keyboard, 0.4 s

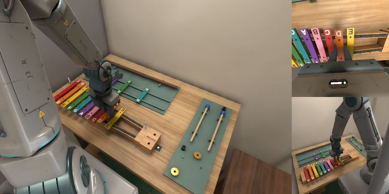R -152 550 424, 0 100 -1, 84 0 -54, 20. Camera 1436, 0 73 68, 100 -1 0

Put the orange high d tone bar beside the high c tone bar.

> d1 f6 q1 x7
